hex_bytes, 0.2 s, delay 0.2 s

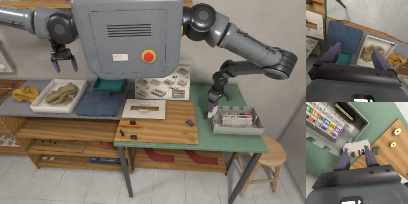R 351 778 864, -1 100 0, -71 0 -70, 44. L -522 549 966, 0 100 0, -100 0 -2, 94. Base. Camera 926, -2 64 77, 100 3 0

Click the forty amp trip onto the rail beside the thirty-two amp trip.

8E57628057F57F64C5A2D800800800800800800000800800800
